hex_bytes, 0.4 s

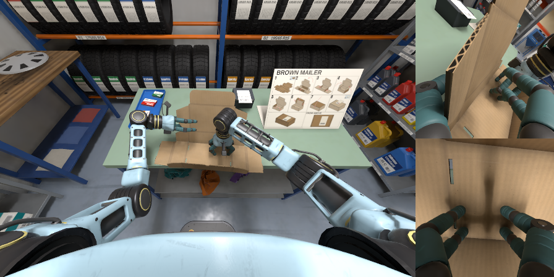R 65 593 345, 1 100 0, -100 1 -1, 49, tips 19 -35 131, 19 30 130, -19 31 130, -19 -35 131. L -76 492 427, 92 34 21, 38 -59 -72, 57, tips 19 36 131, 19 -37 131, -19 -38 131, -19 36 131. Base. Head 0 55. Camera 1490, 0 82 57, 100 0 0

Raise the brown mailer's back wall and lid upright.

80080080080080080084A80080080080080080080080080080080080061676283068E89EC7D7FD8008008008008057F28008127F4800800800800800800800800
